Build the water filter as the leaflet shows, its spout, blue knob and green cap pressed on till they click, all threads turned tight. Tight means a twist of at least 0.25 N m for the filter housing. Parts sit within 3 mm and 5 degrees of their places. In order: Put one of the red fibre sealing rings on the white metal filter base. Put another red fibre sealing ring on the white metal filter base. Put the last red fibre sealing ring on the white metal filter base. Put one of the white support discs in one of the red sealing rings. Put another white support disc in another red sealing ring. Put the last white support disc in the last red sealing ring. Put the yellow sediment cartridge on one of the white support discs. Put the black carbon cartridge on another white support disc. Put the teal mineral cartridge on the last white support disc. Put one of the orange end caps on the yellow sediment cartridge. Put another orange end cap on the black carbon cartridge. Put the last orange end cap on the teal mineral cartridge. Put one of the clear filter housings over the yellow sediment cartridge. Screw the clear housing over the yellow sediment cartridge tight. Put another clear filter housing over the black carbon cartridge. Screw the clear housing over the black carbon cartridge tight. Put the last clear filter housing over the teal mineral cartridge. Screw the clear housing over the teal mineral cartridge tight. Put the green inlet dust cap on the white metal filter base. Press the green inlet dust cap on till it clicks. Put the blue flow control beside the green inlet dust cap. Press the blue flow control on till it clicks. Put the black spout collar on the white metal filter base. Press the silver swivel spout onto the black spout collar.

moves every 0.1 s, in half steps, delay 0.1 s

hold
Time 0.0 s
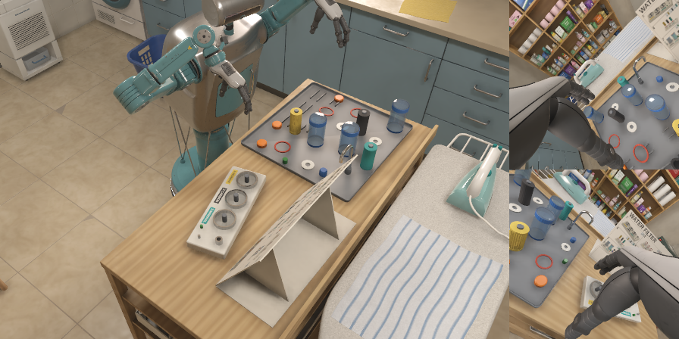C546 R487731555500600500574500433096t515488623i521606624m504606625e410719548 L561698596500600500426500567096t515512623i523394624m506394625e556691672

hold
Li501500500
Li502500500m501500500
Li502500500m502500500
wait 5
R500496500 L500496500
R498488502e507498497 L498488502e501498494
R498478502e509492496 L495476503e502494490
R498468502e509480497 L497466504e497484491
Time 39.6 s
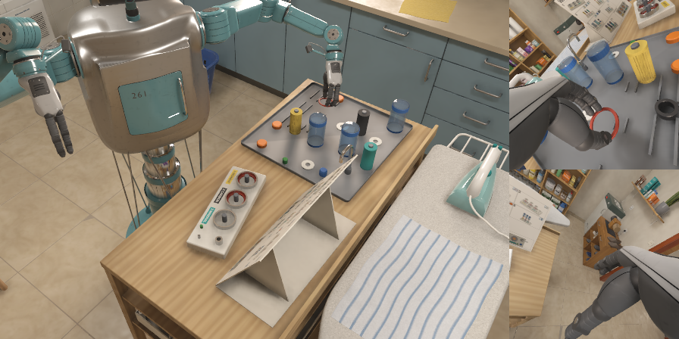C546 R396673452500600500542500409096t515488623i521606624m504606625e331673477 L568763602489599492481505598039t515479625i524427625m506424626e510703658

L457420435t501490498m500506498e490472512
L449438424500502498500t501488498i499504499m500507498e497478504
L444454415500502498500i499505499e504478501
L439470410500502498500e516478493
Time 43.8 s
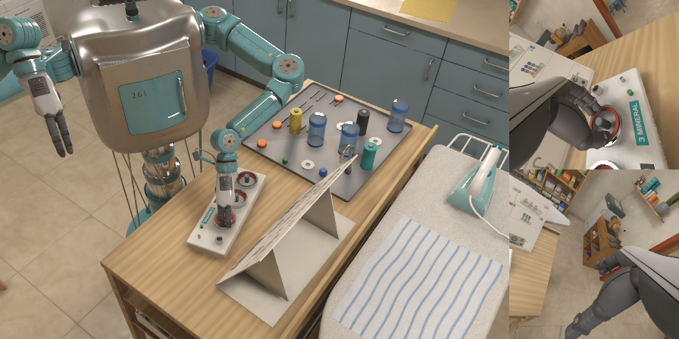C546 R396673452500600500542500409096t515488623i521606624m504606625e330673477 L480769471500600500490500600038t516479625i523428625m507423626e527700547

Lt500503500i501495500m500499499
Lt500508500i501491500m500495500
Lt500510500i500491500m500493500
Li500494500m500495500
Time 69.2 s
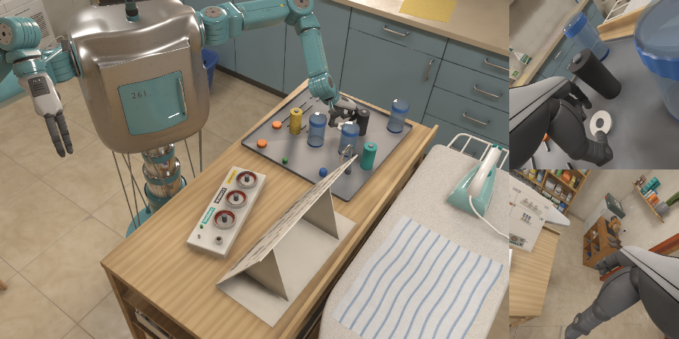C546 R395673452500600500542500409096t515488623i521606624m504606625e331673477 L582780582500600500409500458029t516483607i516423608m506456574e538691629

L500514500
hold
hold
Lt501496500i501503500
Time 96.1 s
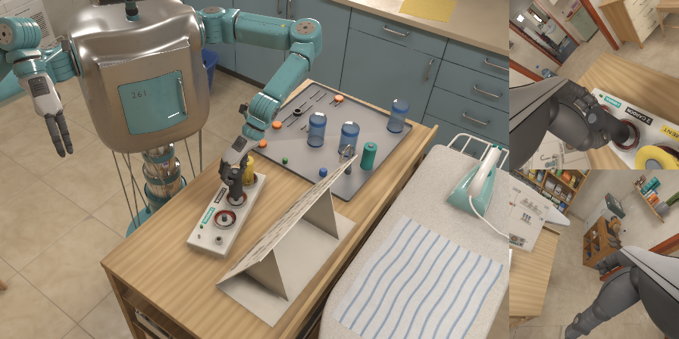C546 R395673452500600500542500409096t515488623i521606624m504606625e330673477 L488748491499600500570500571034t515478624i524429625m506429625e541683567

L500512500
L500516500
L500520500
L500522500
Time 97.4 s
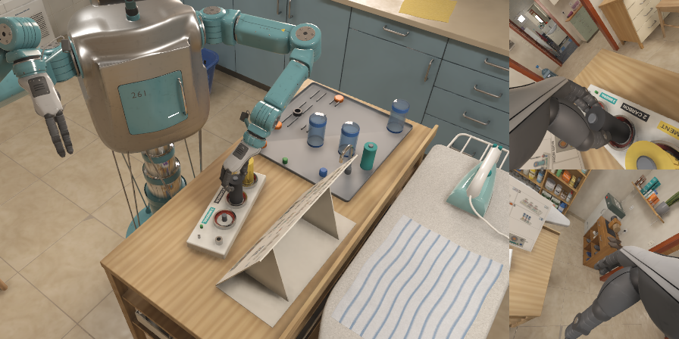C546 R396673452500600500542500409096t515488623i521606624m504606625e330673477 L488755491499600500570501571034t516478624i524429625m506429625e540687567

L500500500t499500500i500501500m500500501
Lt500501500i500499500m500499500
L500498500t500501500i500498500m500498500
L500484500t500501500i500498500m500498499
L502466500500498500500t500502500i500497500m500497500
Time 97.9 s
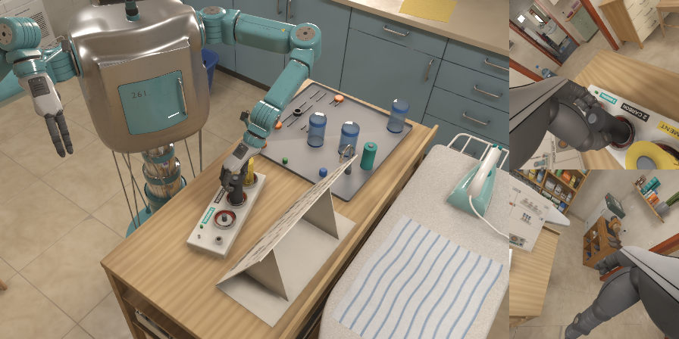C546 R396673452500600500542500409096t515488623i521606624m504606625e330673477 L488754491499600500570501571039t515480624i524427625m506427626e540687567

L508440503500494500500t500508500i500492500m500492500
L521424510500490500500t500507500m500493500e508462526
L551432521500484500500
L577454532502478500500
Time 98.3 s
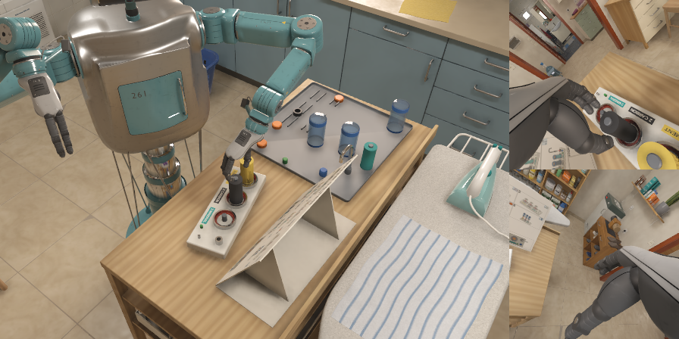C546 R395673452500600500542500409096t515488623i521606624m504606625e331673477 L491742492499600500566501575052t515487624i524419625m506419626e542682570

L595476538502476500500
L600492541500476500500i499500500
L601502539500478500500e510508577
L601504539500478498500e506506570
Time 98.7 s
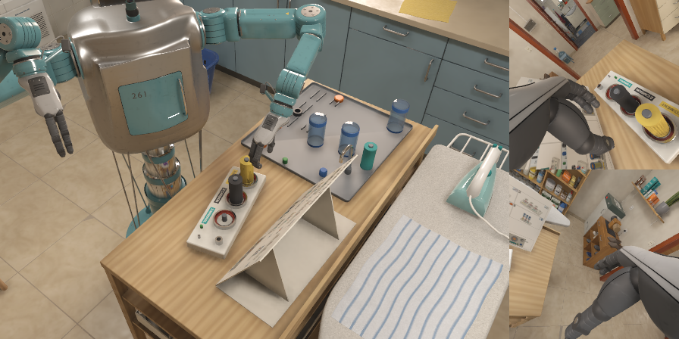C546 R396673452500600500542500409096t515488623i521606624m504606625e331673477 L511737500498600500552501585054t515488624i524419625m506419625e545681586

L601504539502476498500e501510561
L602506541502476500500e500514557
L602504541500476500500e499506553
L600504541500476498500e496506546
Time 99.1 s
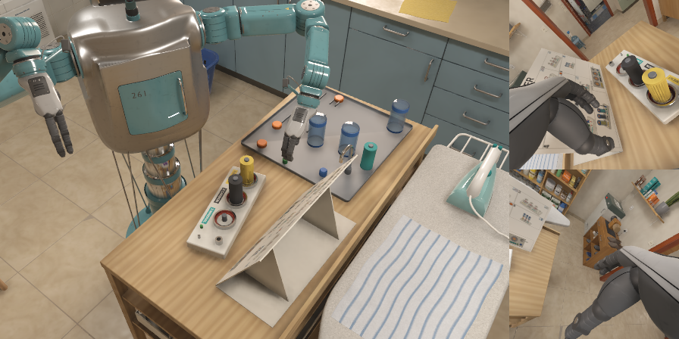C546 R396673452500600500542500409096t515488623i521606624m504606625e331673477 L533738509498600500537501593054t515488624i523419625m506419625e546684600

L601502539500476498500
L600504541500476498500
L600506541500476498500
L600506541502478498500
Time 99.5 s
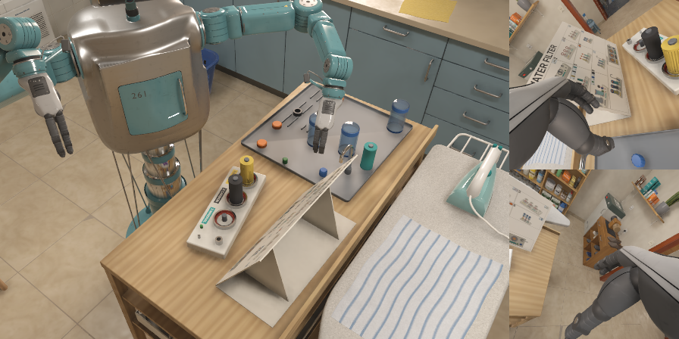C546 R395673452500600500542500409096t515488623i521606624m504606625e331673477 L554739517499600500520501598054t515488624i523419625m506419625e545685609

L601504539502478500500
L601504539500476500500
L600508541500476498500
L600512541500476498500
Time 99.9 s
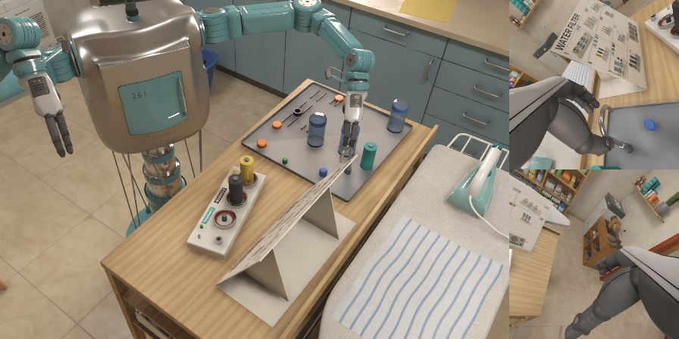C546 R396673452500600500542500409096t515488623i521606624m504606625e331673477 L575740525499600500503500600054t515488624i523419625m506419625e544686611

L595528538500476498500
L584544531500478498500
L555554520500482498500
L526552511500488498500
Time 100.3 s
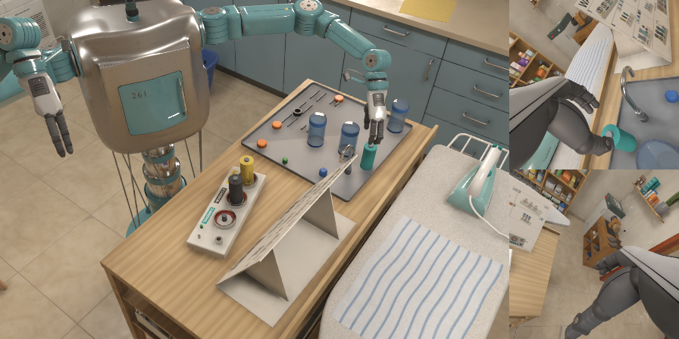C546 R396673452500600500542500409096t515488623i521606624m504606625e331673477 L594747533499600500487500599054t515488624i523419625m506419625e545688608

L508534503500494498500
hold
hold
hold
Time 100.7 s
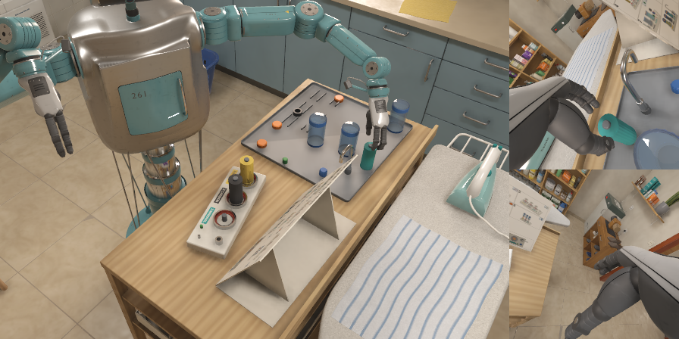C546 R395673452500600500542500409096t515488623i521606624m504606625e331673477 L596753534500600500483500599054t515488624i523419625m506419625e545690607

hold
L500514500e501496496
L500530500
L500538498
L500538500
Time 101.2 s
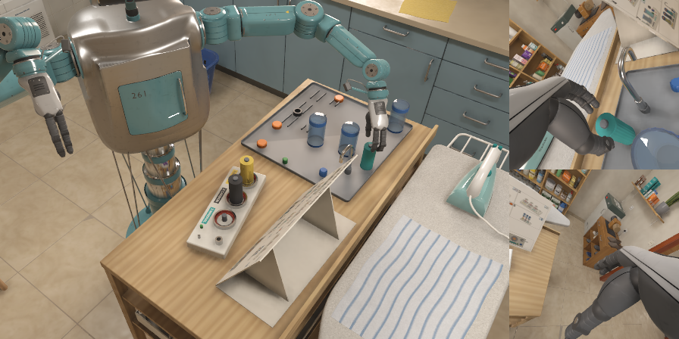C546 R395673452500600500542500409096t515488623i521606624m504606625e331673477 L596755534500600500483500599054t515488624i523419625m506419625e545689606

L500530500
L500522500
L498512500
hold
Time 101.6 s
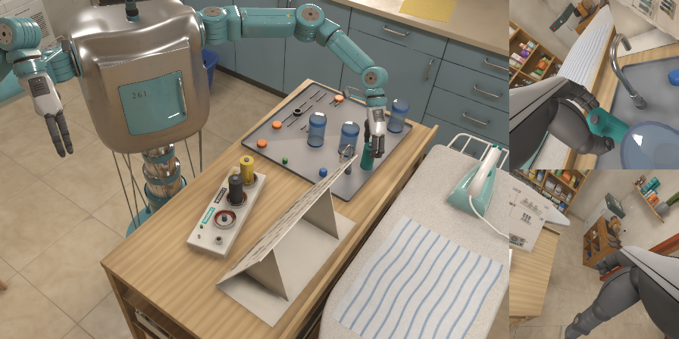C546 R396673452500600500542500409096t515488623i521606624m504606625e331673477 L596762533500600500483500599054t515488624i523419625m506419625e546691604

hold
hold
Lt500494500i500505500m500506500
Lt500488500i500511500m500511500
Lt500488500i500512500m500512500
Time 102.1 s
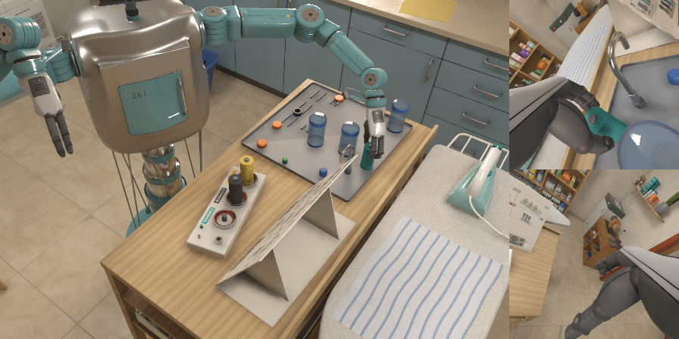C546 R396673452500600500542500409096t515488623i521606624m504606625e331673477 L595762534500600500483500599049t515485624i523421625m506422625e546691604

Lt500497500i500504500m500501500
Lt500496499m500502499
Lt501487497i499504499m500505498
Lt501482496i499507498m500509497
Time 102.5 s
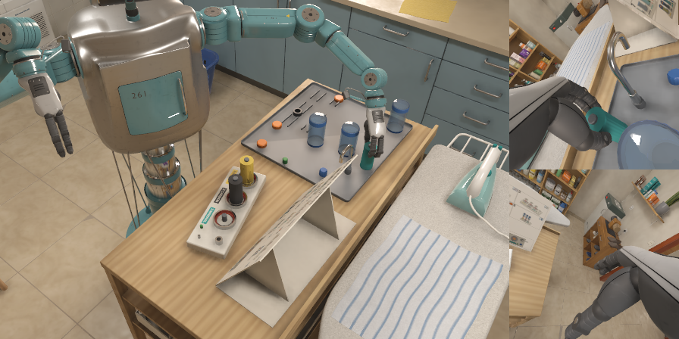C546 R396673452500600500542500409096t515488623i521606624m504606625e331673477 L595762534500600500483500599037t515479624i524427626m506427625e546691604

Lt501484496i499508498
L500492500t501482496i499510498m500511497
L500474500500502500500
L498448498500508500500
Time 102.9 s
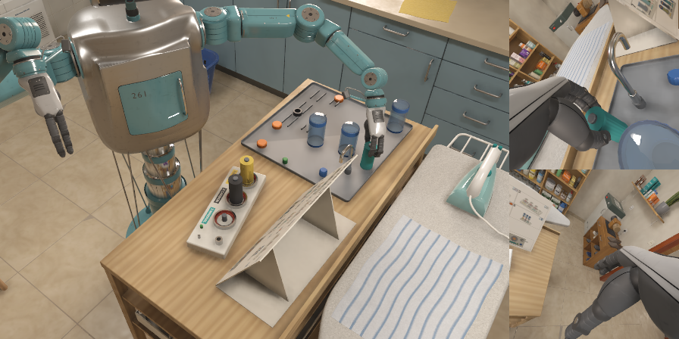C546 R396673452500600500542500409096t515488623i521606624m504606625e331673477 L595761534500600500483500599035t515478624i523428625m507428625e546691604

L494422497500518500500
L487404494500526500500t502479495i499510498m499511497
L479394490500528500500
L467396482500530500500
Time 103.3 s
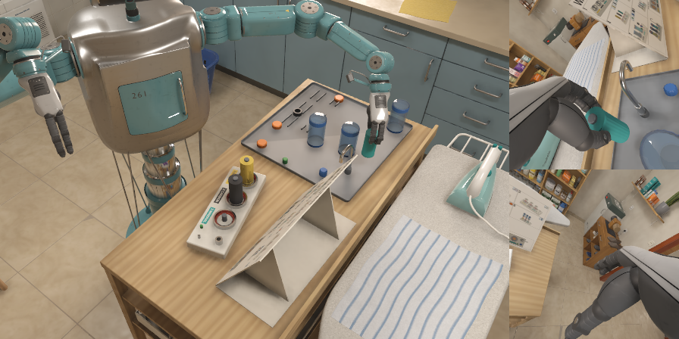C546 R396673452500600500542500409096t515488623i521606624m504606625e331673477 L594745533500600500497500600034t515478624i524429625m506428625e545688606

L452402473500530500500e501472492
L437416464500530502500e502474490
L422432457500530502500e501480486
L411452453502530500500e499486486
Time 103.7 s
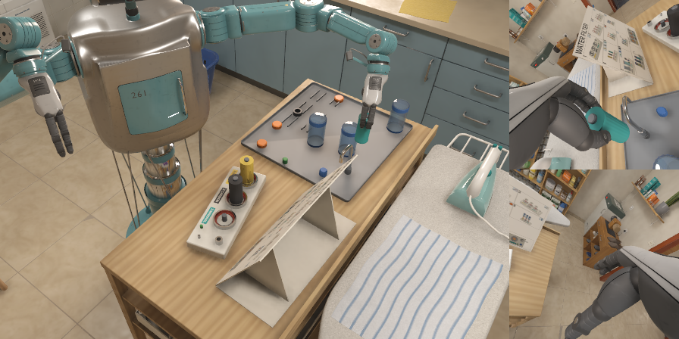C546 R396673452500600500542500409096t515488623i521606624m504606625e331673477 L583725527500600500519500598034t515478624i524428625m506428625e545683605

L406470448500530500500e501488482
L402486448500530502500e500490480
L400498447500530502500e501490474
L400510445500528500500
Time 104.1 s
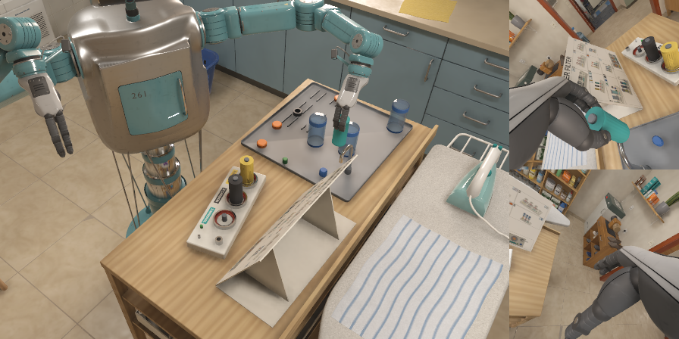C546 R396673452500600500542500409096t515488623i521606624m504606625e331673477 L563720516500600500540500592034t515478624i524428625m506428625e546680601

L402518446500528500500
L402524448500530502500
L404528448500530502500
L404532448500530502500e496500444
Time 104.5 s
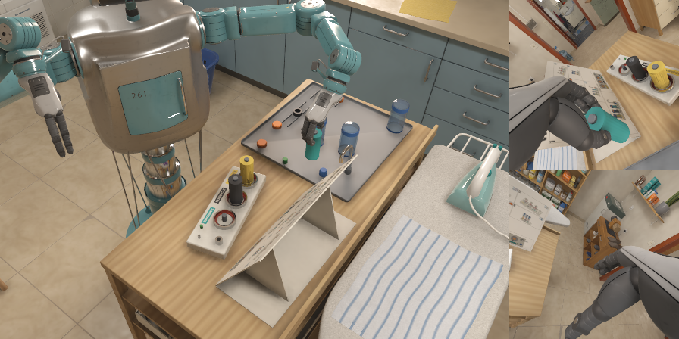C546 R396673452500600500542500409096t515488623i521606624m504606625e331673477 L542724505500600500558500581034t515478624i524428625m506428625e546680593

L404532448498530500500e493498438
L406532448498530500500e489504435
L406532448500530500500e485506428
L406532448500530502500e479506423
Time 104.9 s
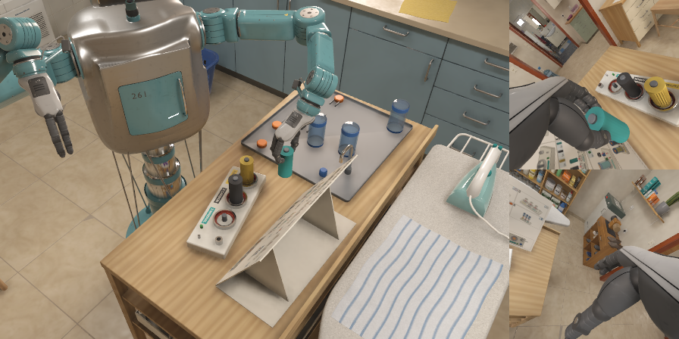C546 R395673452500600500542500409096t515488623i521606624m504606625e331673477 L522731494500600500575500566034t515478624i524428625m506428625e544680580

L404532448500528502500
L403532450500528500500
L404532448498530500500
L406532448498530500500e453518414
